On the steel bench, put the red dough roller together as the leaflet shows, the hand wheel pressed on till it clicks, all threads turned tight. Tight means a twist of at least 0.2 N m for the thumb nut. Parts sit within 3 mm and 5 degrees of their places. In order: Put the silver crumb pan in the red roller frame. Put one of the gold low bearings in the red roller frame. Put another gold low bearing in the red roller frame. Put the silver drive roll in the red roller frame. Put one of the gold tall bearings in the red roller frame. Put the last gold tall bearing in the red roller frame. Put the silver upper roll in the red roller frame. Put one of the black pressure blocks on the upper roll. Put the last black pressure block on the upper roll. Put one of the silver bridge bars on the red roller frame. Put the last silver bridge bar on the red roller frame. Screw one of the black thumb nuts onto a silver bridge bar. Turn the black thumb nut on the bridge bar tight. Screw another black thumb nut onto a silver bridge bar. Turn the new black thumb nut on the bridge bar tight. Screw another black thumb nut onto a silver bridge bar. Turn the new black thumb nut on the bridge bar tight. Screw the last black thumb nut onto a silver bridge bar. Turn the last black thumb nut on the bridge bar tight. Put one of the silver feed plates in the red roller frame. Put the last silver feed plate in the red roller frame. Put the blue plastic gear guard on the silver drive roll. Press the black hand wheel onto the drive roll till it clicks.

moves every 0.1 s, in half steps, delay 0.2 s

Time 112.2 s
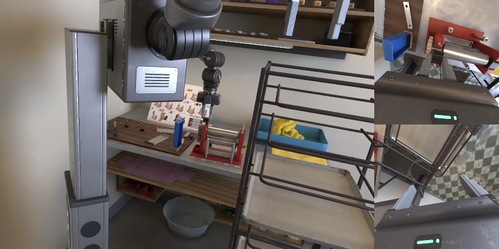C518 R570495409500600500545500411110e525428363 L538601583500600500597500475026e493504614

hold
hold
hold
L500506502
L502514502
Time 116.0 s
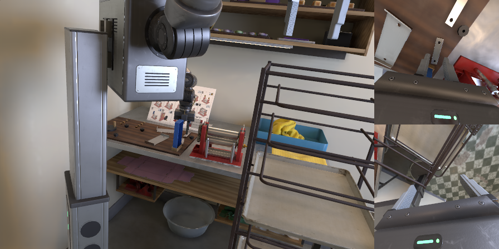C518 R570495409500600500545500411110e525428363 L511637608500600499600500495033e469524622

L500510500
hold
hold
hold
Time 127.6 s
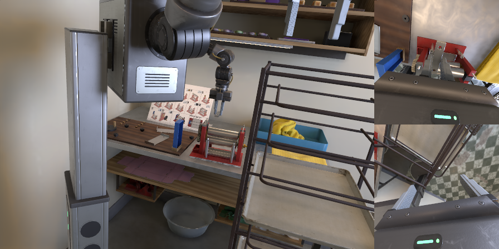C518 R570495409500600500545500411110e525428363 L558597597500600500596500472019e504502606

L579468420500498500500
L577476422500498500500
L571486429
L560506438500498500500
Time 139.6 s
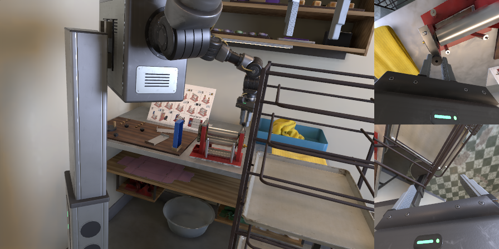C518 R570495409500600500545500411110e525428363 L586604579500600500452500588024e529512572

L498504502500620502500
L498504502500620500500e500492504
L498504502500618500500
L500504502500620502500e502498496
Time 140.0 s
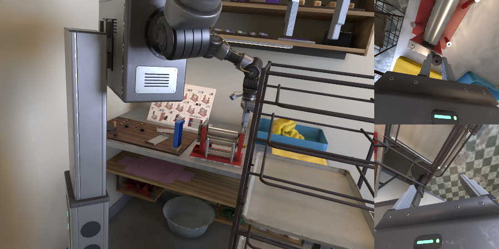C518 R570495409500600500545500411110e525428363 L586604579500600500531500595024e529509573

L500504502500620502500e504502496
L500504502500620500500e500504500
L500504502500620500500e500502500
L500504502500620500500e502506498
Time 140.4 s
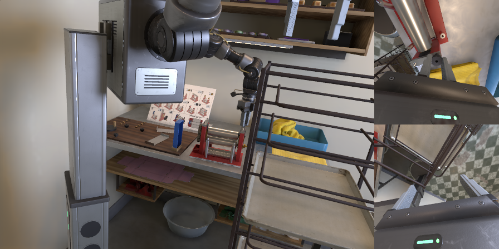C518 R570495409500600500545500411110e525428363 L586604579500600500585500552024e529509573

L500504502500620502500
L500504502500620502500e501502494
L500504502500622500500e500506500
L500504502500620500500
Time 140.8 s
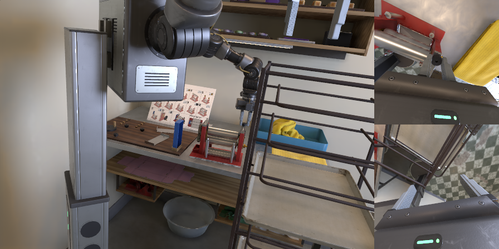C518 R570495409500600500545500411110e525428363 L586604579500600500596500472024e529508572

L500504502500620502500e501506494
L500504502500620502500
L500504502500618502500e502504496
L500504502500618500500e500506500
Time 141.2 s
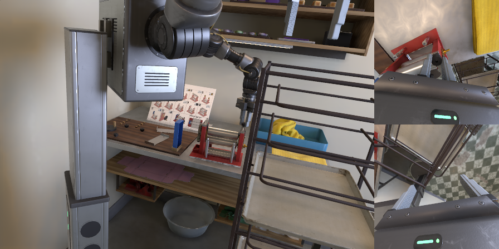C518 R570495409500600500545500411110e525428363 L586604579500600500536500407024e529509572

L500504502500620500500
L500504502500620502500e500502496
L500504502500618502500e500504496
L500504502500620500500e500510502
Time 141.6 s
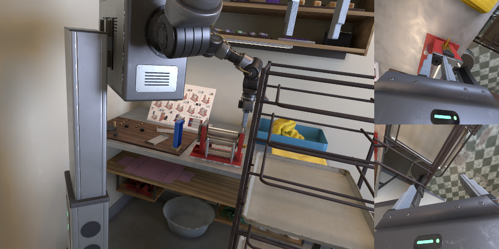C518 R570495409500600500545500411110e525428363 L586604579500600500466500406024e529508572

L500504500500620500500
L500504500500620500500e500494502
L500504500500612500500
L500504500500574502500
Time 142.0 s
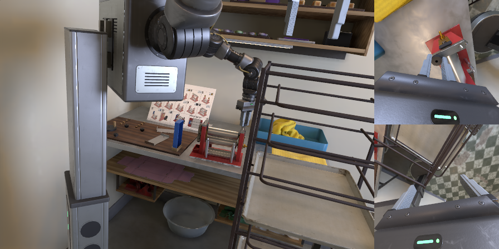C518 R570495409500600500545500411110e525428363 L586604579500600500408500461024e529508573

L500504500500532502500
hold
L500504500500500500500
hold
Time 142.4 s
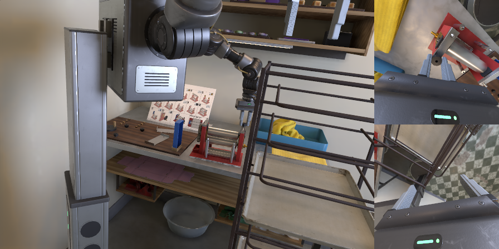C518 R570495409500600500545500411110e525428363 L586604579500600500400500493024e529507573

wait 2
L500504500500500500510
L500504500500500500509
hold
L500502502500498500500
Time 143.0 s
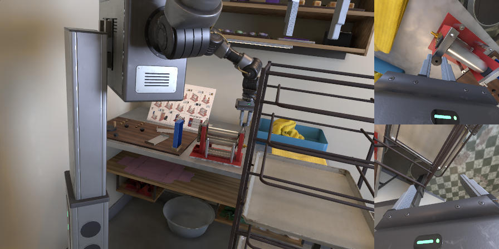C518 R570495409500600500545500411110e525428363 L586604579500600500400500494032e529507573

L500498502500472500500
L500496500500426500500
L500496500500390500500
L500498500500376500500
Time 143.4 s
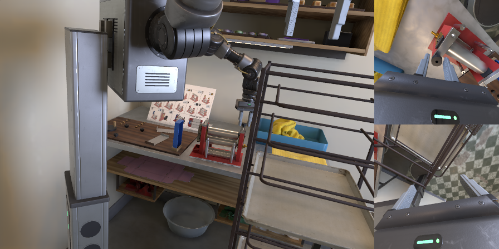C518 R570495409500600500545500411110e525428363 L586604579500600500404500472033e529508573

L498500500500374500500
L500500500502374500500
L498500502502374500500
L500500500502374500500
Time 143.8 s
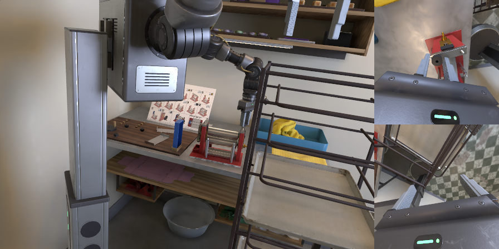C518 R570495409500600500545500411110e525428363 L586604579499600500448500414033e529513571

L498500500500374498500e500510500
L500500498500374498500e499502506
L500500500500374500500e498494504
L500500500500374500500
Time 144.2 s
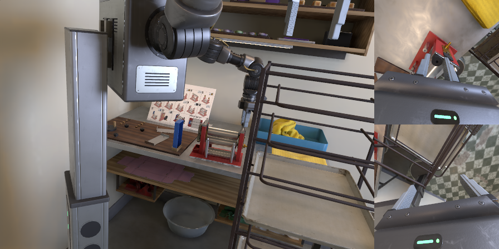C518 R570495409500600500545500411110e525428363 L586604579500600500532500405033e529515571

L500498500500374500500e500498500
L498500500500374500500
L500500500500374500500e500498500
L498502500502372500500
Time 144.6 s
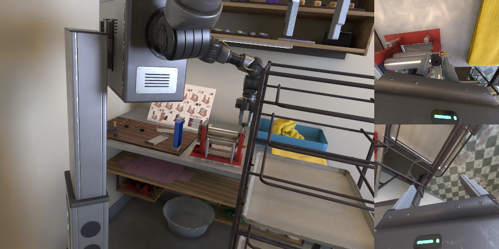C518 R570495409500600500545500411110e525428363 L586604579499600500596500473033e529515570

L500500500502374500500e496498500
L498500500500374500500e498496502
L500498500500372500500
L500500500500372500500e498500500
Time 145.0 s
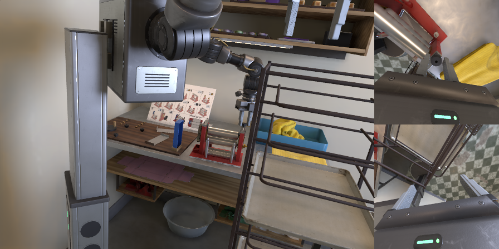C518 R570495409500600500545500411110e525428363 L586604579499600500588500547033e529515570

L500500498500374498500
L498500500500374498500e497500510
L498500502500374500500e500496498
L498500502500374500500
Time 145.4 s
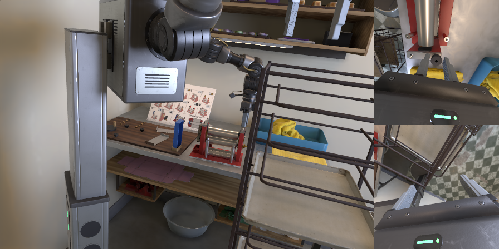C518 R570495409500600500545500411110e525428363 L586604579500600500509500600033e529516571

L500500500500374500500e500500498
L500498500500374500500
L500500500500400500467
L498502498500446500500
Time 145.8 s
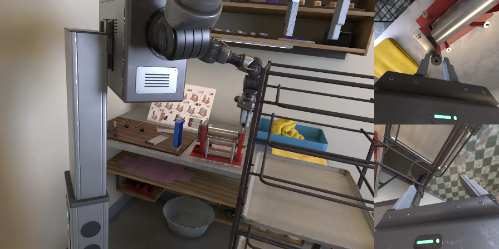C518 R570495409500600500545500411110e525428363 L586604579500600500430500572033e529515570

L500500500
hold
hold
hold
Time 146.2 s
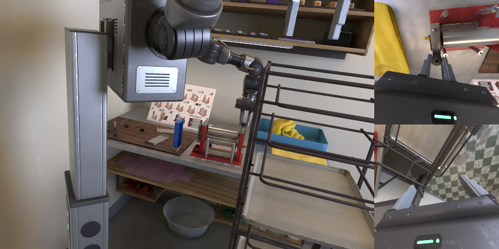C518 R570495409500600500545500411110e525428363 L586604579499600500415500553024e530517569

hold
L500500500500546500500
L500500500500592500500
L500500500500620500500
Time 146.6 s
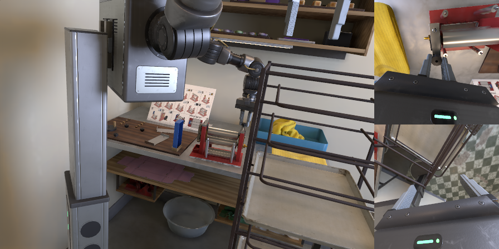C518 R570495409500600500545500411110e525428363 L586604579499600500427500568024e530516569

L500500500500622500500
L500500500500622500500
L500500500500622500500e499470512
L498500502500620500500
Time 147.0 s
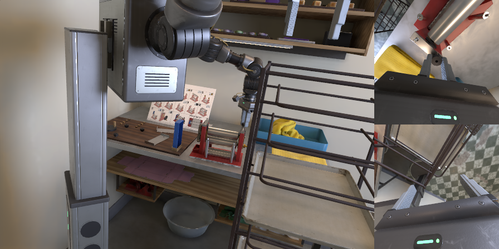C518 R570495409500600500545500411110e525428363 L586604579500600500502500600024e529513572

L498500502500620502500
L498500502500622502500e502496498
L498500502500622502500
L498500502500622502500e502504496
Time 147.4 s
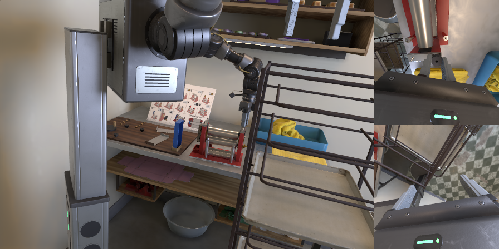C518 R570495409500600500545500411110e525428363 L586604579500600500576500566024e529509573

L498500502500624502500e502504496
L500500502500624502500e501504494
L500500502500622502500e501500494
L500500502500622502500e501498494
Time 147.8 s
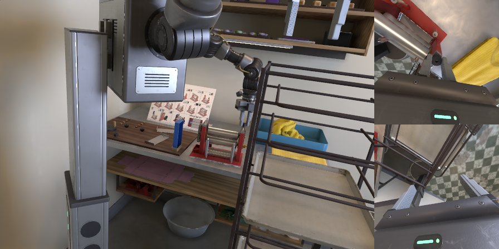C518 R570495409500600500545500411110e525428363 L586604579500600500599500487024e529509573

L500500502500622502500e501500494
L500500502500622502500e501502494
L500500502500622502500e501504494
L500500502500622500500e502506498
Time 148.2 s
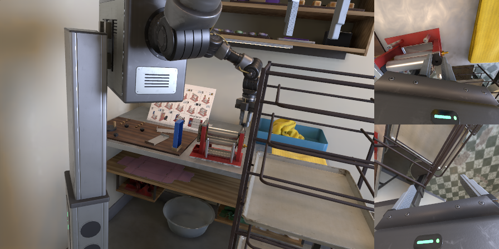C518 R570495409500600500545500411110e525428363 L586604579500600500565500424024e529509573

L500500502500622500500
L500500502502622500500e502500498
L500500502502624500500e500504500
L500500502500624500500e500506502
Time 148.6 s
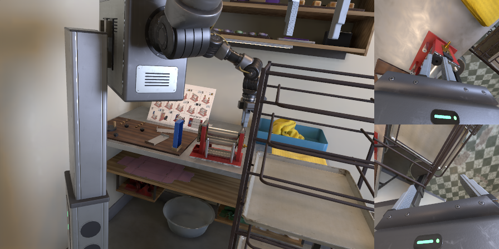C518 R570495409500600500545500411110e526428363 L586604579500600500477500403024e529509573

L500500502500624500500
L500500502500624500500e502496500
Re496500502 L500500500500616500500
L500500500500576502500
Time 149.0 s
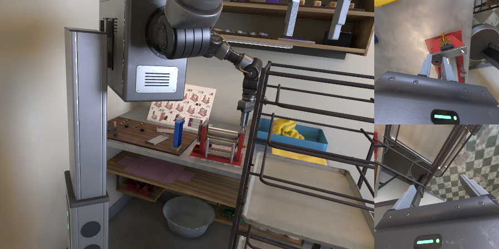C518 R570495409500600500545500411110e525428363 L586604579500600500417500444024e529508573

L500500500500532500500
L500500500500506500500
hold
hold
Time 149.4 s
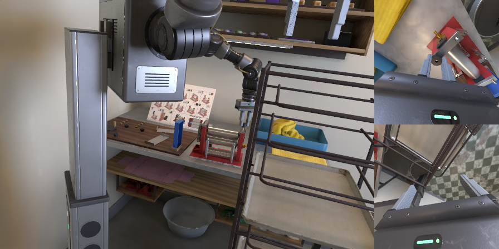C518 R570495409500600500545500411110e525428363 L586604579500600500403500474024e529508573

L500500500500500500510
L500500500500500500509
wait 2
L500500500500474500500
L500500500500428500500
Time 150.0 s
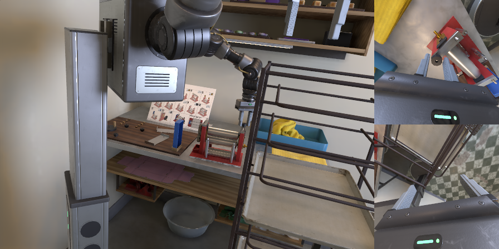C518 R570495409500600500545500411110e525428363 L586604579500600500403500474033e529508573

L500500500500390500500
L498500500502376500500
L500498500502374500500
L500500500500374500500
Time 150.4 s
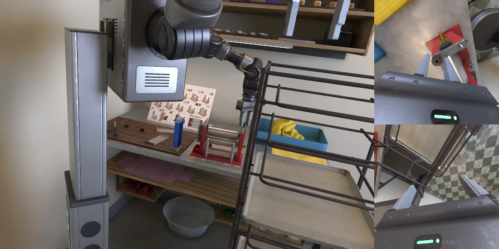C518 R570495409500600500545500411110e525428363 L586604579500600500437500422033e529511572

L500500500500374500500
L498502500500374500500e500506496
L500500500502376498500
L498500500502376500500e498496504
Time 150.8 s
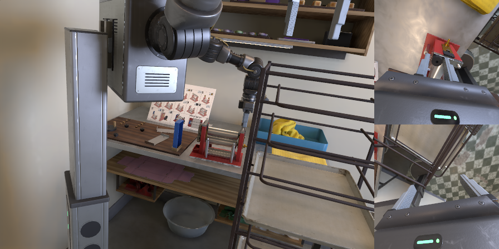C518 R570495409500600500545500411110e525428363 L586604579499600500509500400033e530515570

L498500500500374500500
L500498500500372500500e500498498
L500498500500372498500
L500500500502372500500e498496500
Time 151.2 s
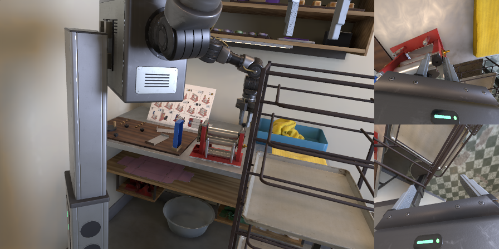C518 R570495409500600500545500411110e525428363 L586604579499600500587501451033e529515570

L498500500500374500500
L500500500500374500500e500496496
L498500500500372498500
L500500500502374500500e498500500
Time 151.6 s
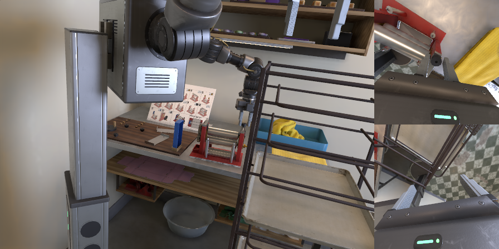C518 R570495409500600500545500411110e525428363 L586604579499600500594501535033e529515570

L498500500500374500500
L500500500500374500500e500498496
L498498500500372498500
L500500500500372500500e500496498
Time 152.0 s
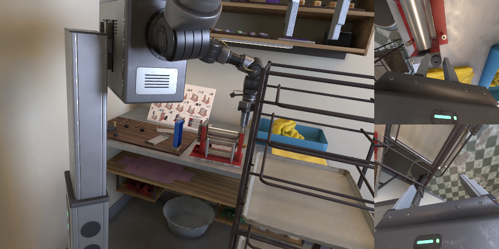C518 R570495409500600500545500411110e525428363 L586604579499600500534500594033e529516571

L498500500500372500500
L500500500500374500500e500498498
L500500500500374498500
L500500500500374498500
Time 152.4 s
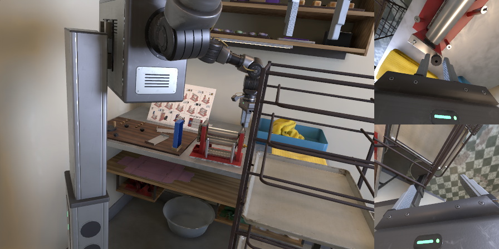C518 R570495409500600500545500411110e525428363 L586604579500600500459500591033e529516570

L498500500500398500467
L498500500500446500500
L500500500
hold
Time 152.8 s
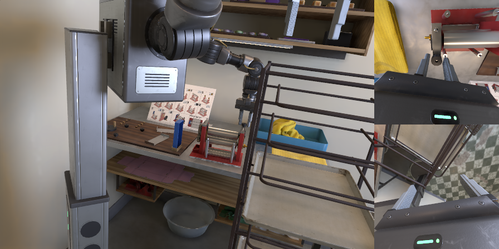C518 R570495409500600500545500411110e525428363 L586604579500600500408500539033e529517569

hold
hold
hold
hold
L500500500500548500500
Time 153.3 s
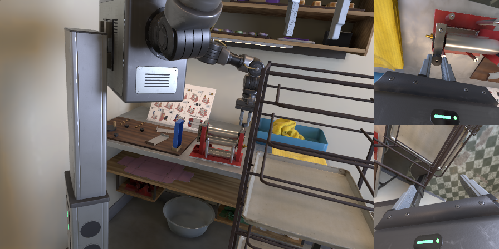C518 R570495409500600500545500411110e525428363 L586604579500600500407500536024e529518569

L500500500500596500500
L500500500500622500500
L500500500500626502500e499474506
L500500500500626502500
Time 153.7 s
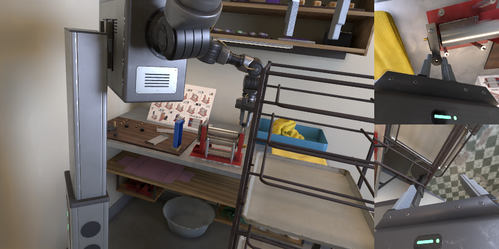C518 R570495409500600500545500411110e525428363 L586604579500600500437500578024e529516571

L500500500500626502500
L498500502500626502500
L498500502500626502500
L498500502500626502500e500486500
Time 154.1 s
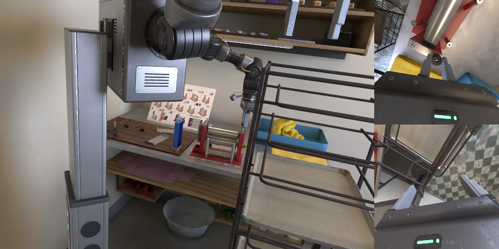C518 R570495409500600500545500411110e525428363 L586604579500600500518500598024e529511572

L498500502500626500500e500500500
L498500502500626502500
L498500502500626502500e501502494
L500500502500626500500e502506500
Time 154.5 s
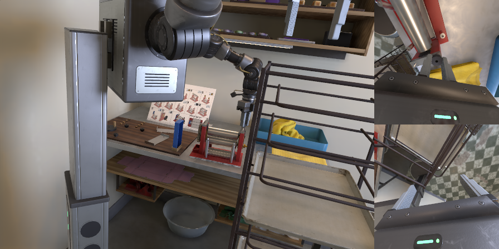C518 R570495409500600500545500411110e525427363 L586604579500600500587500550024e529509572

L500500502500624500500
L500500502500628502500e502496496
L500500502500626502500e501500494
L500500502500626500500e502506500
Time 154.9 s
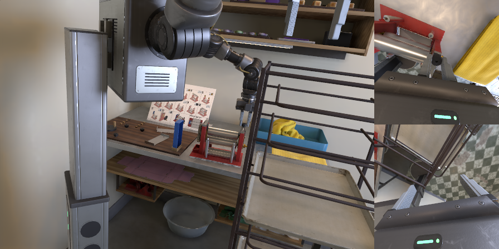C518 R570495409500600500545500411110e525428363 L586604579500600500590500456024e529509573

L500500502500626500500e500504498
L500500502500626500500
L500500502500628500500e502500500
L500500502500628502500e502502496
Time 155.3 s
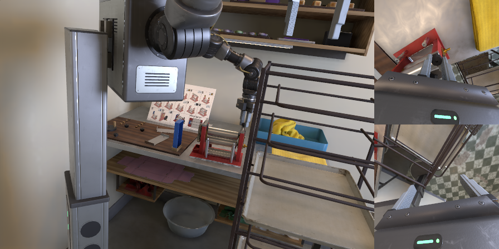C518 R570495409500600500545500411110e525427363 L586604579500600500525500403024e529509573

L500500502500626502500e502502496
L500500502500626500500e500502500
L500500502500626500500
L500500502500626500500e500500502
